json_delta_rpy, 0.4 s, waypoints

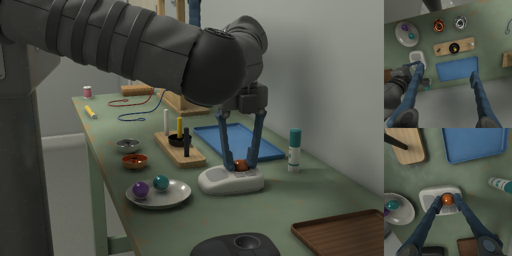R 480 -15 47, 0 0 -100, 98 21 0, 31. L 405 158 261, 0 0 -100, 12 99 0, 124. Camera 303 -968 421, 8 95 -30, 100 -8 -1

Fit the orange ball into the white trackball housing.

{"right": {"position": {"x": -0.1, "y": -0.1, "z": -0.1}, "grip": 0.39}}
